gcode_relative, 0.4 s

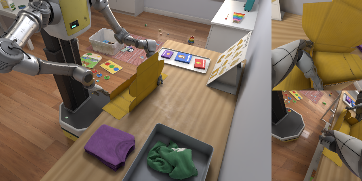R 411 -290 808, -3 -34 -94, 10 93 -35, 38, tips 30 104 101, 29 154 104, 5 162 115, -19 156 105. L 593 70 813, -19 -73 -65, -97 5 23, 104, tips 6 39 114, 31 -137 120, 9 -139 130, -19 -154 108. Base. Camera 1021 -849 1633, -36 64 -68, 87 49 0

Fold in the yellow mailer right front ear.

T1 G91 G1 X4.1 Y-1.2 Z0.3 A0.0 B0.0 C0.7 S37.7
T2 G91 G1 X0.5 Y3.0 Z-0.3 A0.1 B-0.1 C2.8 S103.7
